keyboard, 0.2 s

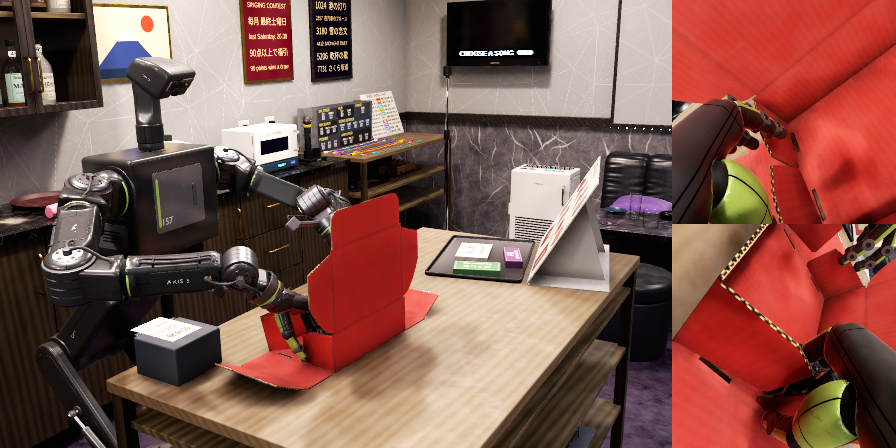R -68 566 1237, 30 93 -22, 64 -2 77, 15, tips 15 32 125, 21 62 125, 4 61 125, -12 63 122, -27 63 109. L 31 525 1448, 8 100 -4, -78 9 61, 96, tips 15 34 108, 21 -98 126, 3 -125 116, -12 -104 122, -28 -102 103. Base. Camera 592, -1 25 97, 100 3 0

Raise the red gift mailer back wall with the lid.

R> r1 z13 thumb 0 -11 0 index 0 11 0 middle 0 11 0 ring 0 11 0 little 0 11 0 L> s1 x1
